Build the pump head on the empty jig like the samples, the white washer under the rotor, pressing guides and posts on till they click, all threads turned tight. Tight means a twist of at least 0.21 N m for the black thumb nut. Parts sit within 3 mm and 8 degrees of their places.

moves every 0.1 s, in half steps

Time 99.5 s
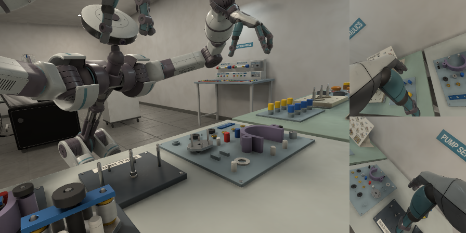C512 R473473381500600501583501444119t521486652i530630654m506630655e363478352 L578485476499600500416499555119t522514652i530370654m506370654e559481594

hold
R500494500e512508495 L500492500e508514488
R499478502e532514488 L499476502e516530469
R499462502e547512486 L499462502e517532456
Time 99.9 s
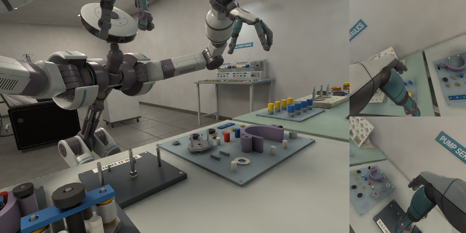C512 R473471381500600501583500444119t521486652i530630654m506630655e366480350 L578482476499600500416499555119t522514652i530370654m506370654e561484591

R500452500500500500500e552504487 L500454500500500500500e515522452
R500450500e553500491 L500452500e512518447
R500456500e549496492 L500456500e509514450
R501468498e538494496 L501468498e504512456
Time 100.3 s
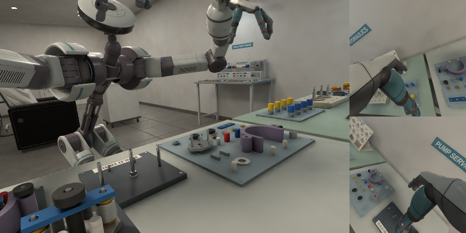C512 R473459381501600501583500444119t521486652i530630654m506630655e377480348 L578470477499600500417500555119t522514652i530370654m506370654e563488580

R504484498e527500497 L503486497e503518463
Re517506499 L501500498e502520470
R501502498 L501504498
hold
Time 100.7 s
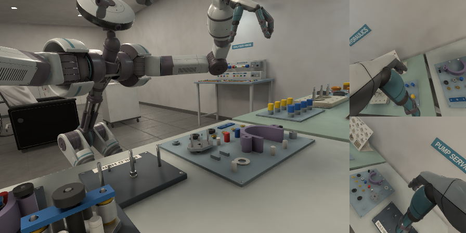C512 R473459381500600501583500444119t521486652i530630654m506630655e381481348 L578470476499600500417499555119t522514652i530370654m506370654e564492575

hold
hold
Ri499500500m500498500
Ri497500500m500476498
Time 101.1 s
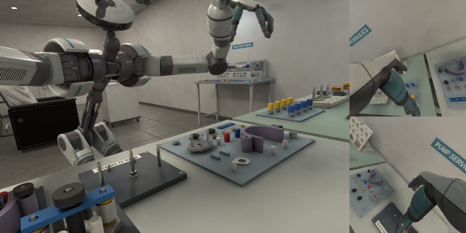C512 R473458381500600500583500444119t521486652i530630654m506630654e381480348 L578470476499600500417499555119t522514652i530370654m506370654e564492575

Ri494500500m500446482 L500500500
Ri493500499m502433454
Rm503450448
Rm502477462
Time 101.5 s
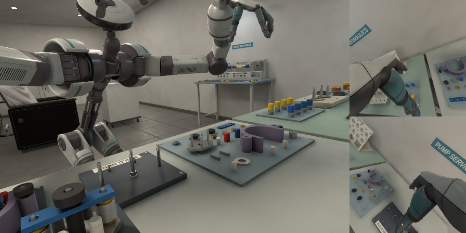C512 R473458381500600500583500444085t521486652i522626654m508557607e381480348 L578470476499600500417499555119t522514652i530370654m506370654e564492575

Rm501494484
Rm500498492
Ri499499500m500500494
R508512499500504500500t500503501i499496500e497498500 L497500513e497492519
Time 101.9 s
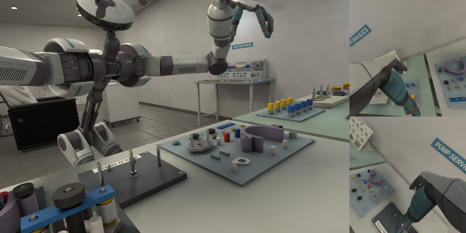C512 R473459381500600500583500444082t521486652i522623655m508554594e381480348 L578470476499600500417499555119t522514652i530370654m506370654e564492575

R524528497500510500500t500507501i500493500e492494501 L491500535e491480550
R545552497500516500500t500510501i500493499e487484502 L483498565e480466589
R563576494500524500500t500511501i500493499e490478502 L475498592e465454628
R575590494498528499500t500510500i500493499e504478501 L469500611e448450651
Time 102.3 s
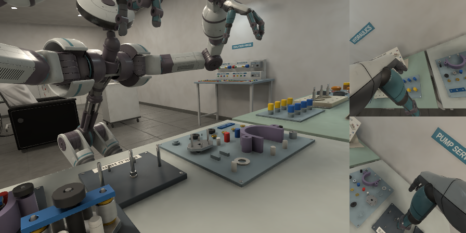C512 R484472379499600501574501432066t522498653i521613655m508555593e379477348 L573470492500600501416500555119t522514652i530370654m506370654e560485593

R580596490497530497500t500511500i500492500e530492499 L469498617e439466646
R581598489498532499500t500511500i500490496e557512499 L468500616e437488626
R584602486498532499500t500510499i501489491 L470500610e435500611
R584602486497532497500t500510493i502490485e574524501 L475500598e440500596
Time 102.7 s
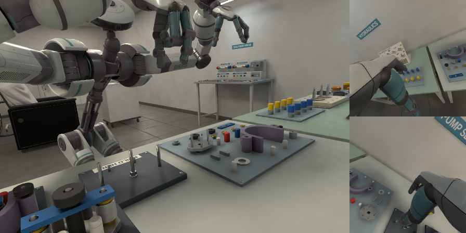C512 R502493376500600500556500417046t522511653i522599648m508555593e390479348 L567470516500600500416500555119t522514652i530370654m506370654e546481622

R583600490497532497500t501511486i502491484e570510502 L479500582
R583598490498532499500t502510483i501497492e577508506 L483500562
R583598490498530499500t501505489i501496495e577502509 L489500540502500501500
R584602489497530497500t501505492e582508513 L496500523
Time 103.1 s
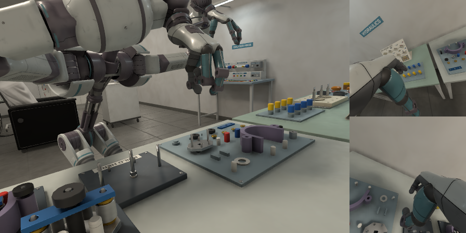C512 R519515374500600499535499406031t524522636i524592636m508555593e406481350 L563470528500600500417500555119t522514652i530370654m506370654e535481635

R584600486497532497500t500504499i500496499m500500499e590518518 L498500511
R577604488498532499500t501516495i502487495m500500496e588512521
R566606491498530499500t500501499i500500499m501500500e579522522 L500500503
R549598495497520497500t501503498i501496498m501500500e555534516
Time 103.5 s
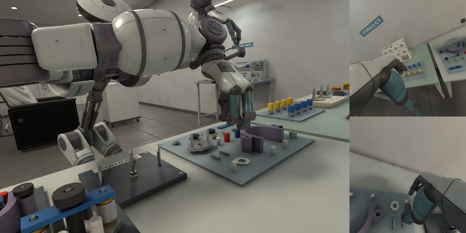C512 R535537372499600498513498401019t524531633i526585633m509554592e424484354 L563470529499600500416499555119t522514652i530370654m506370654e534481637

R528588498t500493500i499507502m500500502
R513564498t500496500i499504502
R504548501
R503530500
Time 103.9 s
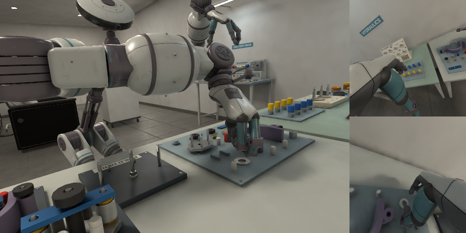C512 R537550372500600497512497401026t524526633i525590635m508555593e428491355 L563470529499600500416499555119t522514652i530370654m506370654e534481637

R500514500
R500506500
hold
R500502500
hold
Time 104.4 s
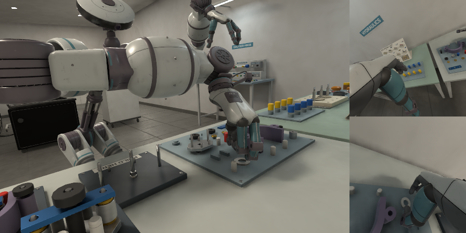C512 R537552372500600497512497401026t524526633i525590635m508555593e428492355 L563470529499600500416499555119t522514652i530370654m506370654e534481637

hold
R500502500
R500512500
R498522499
R500522500
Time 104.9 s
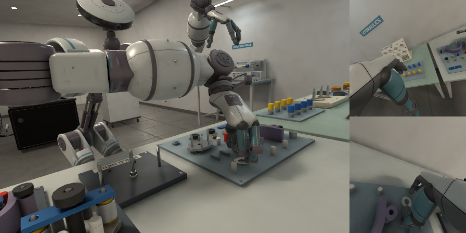C512 R537554372500600497512497401026t524526633i525590635m508555593e428493355 L563470529499600500416499555119t522514652i530370654m506370654e534481637

R500514500
R500506500
hold
hold
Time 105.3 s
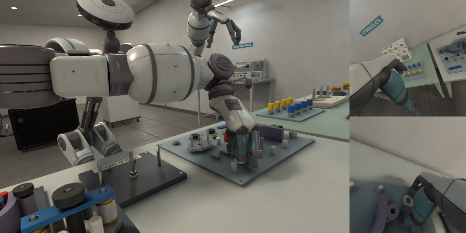C512 R537556372500600497512497401026t524526633i525590635m508555593e428494355 L563470529499600500416499555119t522514652i530370654m506370654e534481637

Rt500503500i500496500
Rt500505500i501495500
Ri501495500
Ri501495500
Rt500502500i500495500
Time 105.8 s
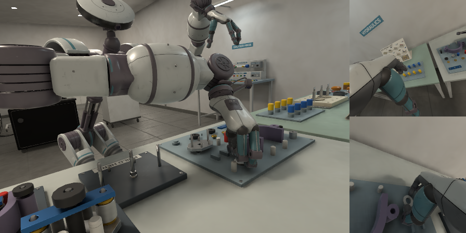C512 R537556371500600497512497401019t524530633i526585635m508555593e428494355 L563470529499600500416499555119t522514652i530370654m506370654e534481637

Rt500502500i500495500
Rt500503500i500495500
Rt500499500i500499500
Rt500501499i500498499m500500499
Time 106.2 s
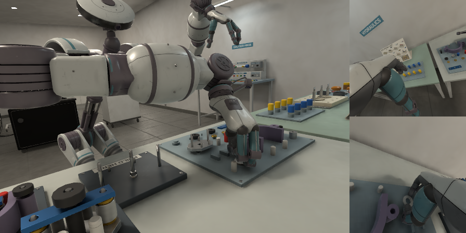C512 R537556371500600497512497401016t524531634i526581636m508555593e428494355 L563470529499600500416499555119t522514652i530370654m506370654e534481637

Rt501503498i501496497m500500496
Rt500505498i501495497
Rm500500496
R500494500t500505498i501493498m500500496
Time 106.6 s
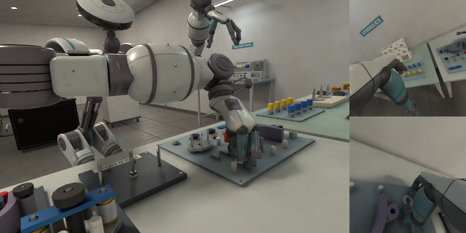C512 R537556372500600497512497401016t525532633i526582635m508555588e428494355 L563470529499600500416499555119t522514652i530370654m506370654e534481637

R500484500m500500496
R494472500m500500496
R486460498500498500500
R458458493500492500500m500500496
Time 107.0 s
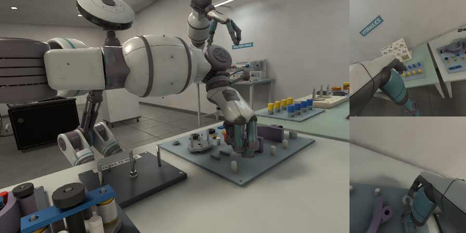C512 R535549371501600497513497401015t525532634i526582636m508555584e427491355 L563470529499600500416499555119t522514652i530370654m506370654e534481637

R418464487500482500500
R388470479500474500500m500500496
R377470477500472500500
R375472478502472501500t499505498m500501498
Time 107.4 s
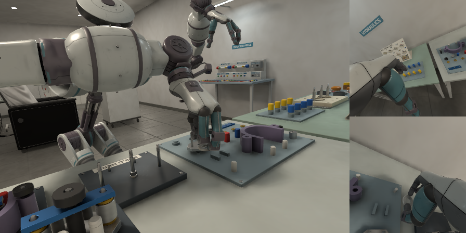C512 R511542367501600497531496405015t525532634i526582636m508555579e401488349 L563470529499600500417499555119t522514652i530370654m506370654e534481637

R375472478502472501500
R377472480502472501500
R377472480502472501500
R388476482502474501500
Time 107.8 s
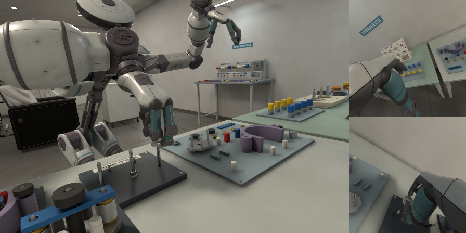C512 R488537363501600497548497413016t524532634i526582636m508556579e365487350 L563470529499600500416499555119t522514652i530370654m506370654e534481637

R408480483502478501500
R435492489502484501500
R461506493502492501500
R480514496502496501500
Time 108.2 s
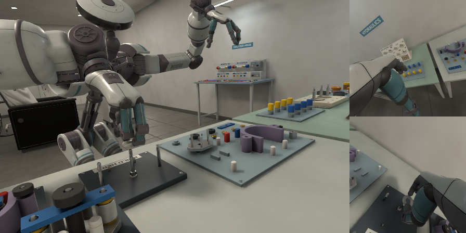C512 R472535361501600498559497419016t524532634i526582636m508556579e344487356 L563470529499600500416499555119t522514652i530370654m506370654e534481637

R493512496
R498506499
R500504500
hold
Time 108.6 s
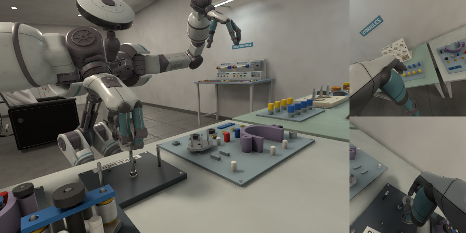C512 R472537360501600498559498420016t524532634i526582636m508556579e342487357 L563470529499600500416499555119t522514652i530370654m506370654e534481637

hold
hold
R503508500
R502520501501500498500
R502536501
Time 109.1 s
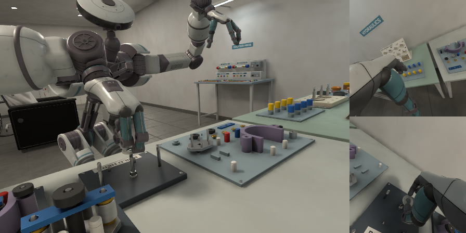C512 R472540360502600498559498420016t524532634i526582636m508556579e342487357 L563470529499600500416499555119t522514652i530370654m506370654e534481637

R500548500
R500554500
R500552500
R500540500
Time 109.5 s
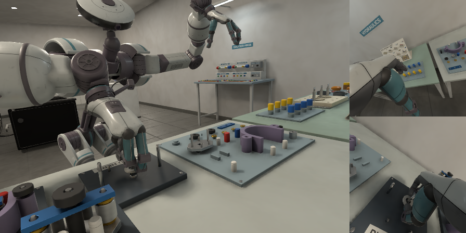C512 R472551360502600498559498420016t524532634i526582636m508556579e342489357 L563470529499600500416499555119t522514652i530370654m506370654e534481637

R502526501
R500516500
R500510500
R500506500
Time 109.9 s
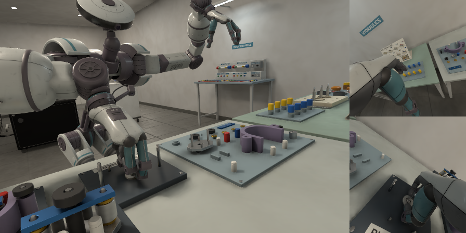C512 R472554360502600498559498420016t524532634i526582636m508556579e342490357 L563470529499600500416499555119t522514652i530370654m506370654e534481637

hold
hold
Rt501504498i501495498
Rt500501499i500498499
Rt500499500i500501500
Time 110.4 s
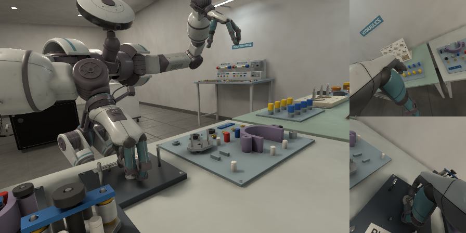C512 R472554360502600498559498420016t524532634i526582636m508556579e342490357 L563470529499600500416499555119t522514652i530370654m506370654e534481637

hold
Rt500498500i500502500
Rt500497500i500504500m500499503
Rt500496500i499505500m500499506
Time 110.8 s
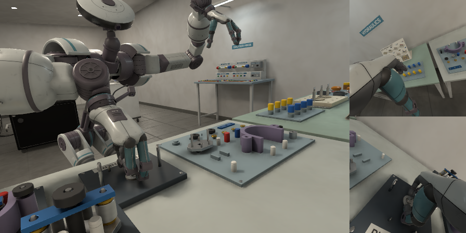C512 R472555360502600498559498420020t524530634i526585636m508555580e342490356 L563470529499600500416499555119t522514652i530370654m506370654e534481637

Rt500498500m500499505
Rm500500504
Rm500500505
R500498500i500500499m500500506
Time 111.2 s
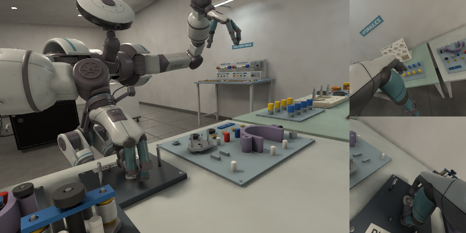C512 R472555360502600498559498420022t524528634i525588636m508554587e342490356 L563470529499600500416499555119t522514652i530370654m506370654e534481637

R500484500m500500506e498488499
R500466500m500500504
R500440500m500500503
R499424502
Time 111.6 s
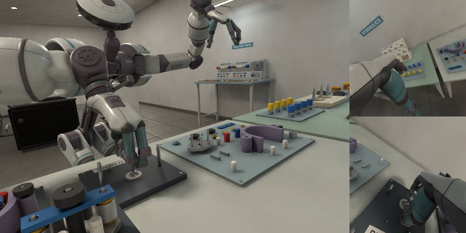C512 R472545361502600498559497420022t524528634i525587635m508554592e342488357 L563470529499600500416499555119t522514652i530370654m506370654e534481637

R500420500
R500428500
R500448500
R500468500
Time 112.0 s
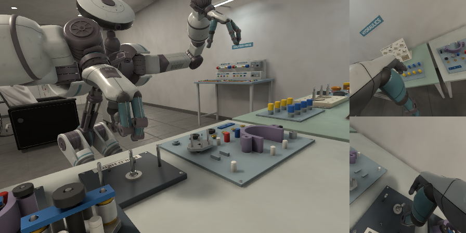C512 R472531361502600498559498420022t524528634i525587635m508554593e342486357 L563470529499600500416499555119t522514652i530370654m506370654e534481637

R500486500
hold
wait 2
Rt501498504i499505506
Rt501487515i497517517
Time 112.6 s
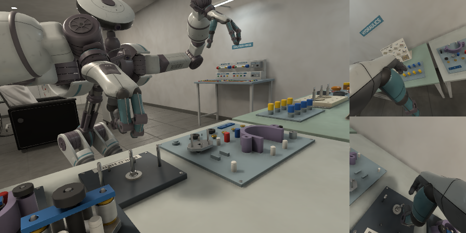C512 R472530361502600499559498420022t524528634i525588635m508554593e342485356 L563470529499600500416499555119t522514652i530370654m506370654e534481637

Rt500471519i497532518
Rt501463513i498531511
Rt499472504i500524501
Rt497486500
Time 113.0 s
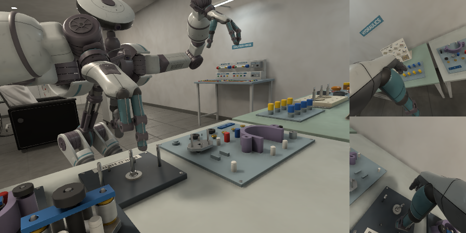C512 R472530361502600499559498420072t525496653i521622654m508554593e342486356 L563470529499600500416499555119t522514652i530370654m506370654e534481637

Rt496494499
Ri500501500
hold
Rt500499500
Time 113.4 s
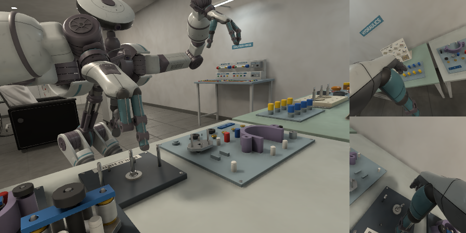C512 R472530361502600498559498420085t521487652i522630653m508554593e342486356 L563470529499600500416499555119t522514652i530370654m506370654e534481637

R507500504500506500500t501508501i500497501
R518500513500518500500t500512502i499494502
R534502527500536500500t500512501i499492501
R551502542500552500500t500510501i500490501e634484463
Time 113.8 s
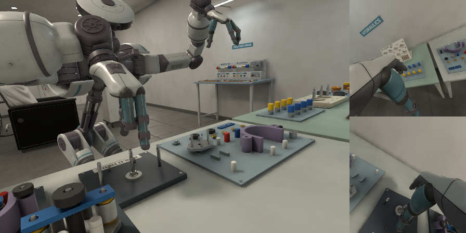C512 R476530364502600499547498412072t521496653i521623655m508554593e352485353 L562469529500600500416499555119t522514652i530370654m506370654e534481637

R563502553502562501500i500490500
R568502556502566501500i500490500e686474476
R568504556500568503500t500501498i500496500e686456490
R568502556500570503500t500504499i500496500e681428509 Le498502499
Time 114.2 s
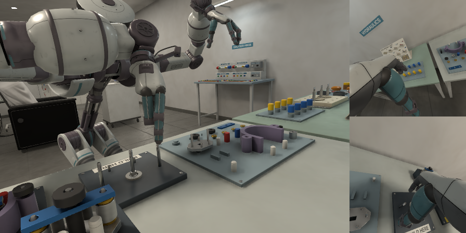C512 R489531375502600499501499400060t521502654i521611655m508554593e388479348 L563470529499600501416499555119t522514652i530370654m506370654e534481637

R569500558500572503500t500502500i500497500e670400527
R569498558500572503500t500503500e663398544
R568498556500572503500t500503500i500498500e645412553
R565500554502568501500t501521499i502481499m500500497e629424560
